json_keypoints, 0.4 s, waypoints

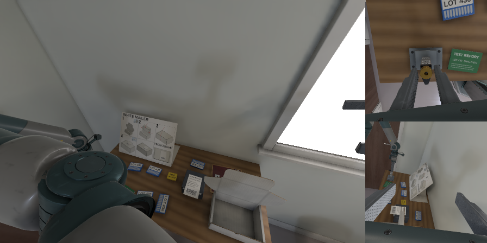R 543 -59 600, -18 93 -33, 95 25 19, 128. L 70 648 128, 0 0 -100, 54 -84 0, 34. Base. Camera 115 62 782, 56 55 -62, 70 -71 0
{"right": {"points": [564.2, -170.2, 639.8, 472.5, -77.3, 586.4, 613.2, -40.5, 614.2]}, "left": {"points": [70.0, 648.8, 248.1, 84.9, 625.4, 128.2, 55.2, 671.0, 128.0]}, "base": [0.0, 0.0, 0.000]}

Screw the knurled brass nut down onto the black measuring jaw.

{"right": {"points": [564.1, -170.1, 639.4, 472.5, -77.1, 586.1, 613.1, -40.4, 614.0]}, "left": {"points": [69.9, 648.3, 247.7, 97.6, 648.7, 127.9, 43.2, 646.9, 127.6]}, "base": [0.1, 0.2, 0.000]}
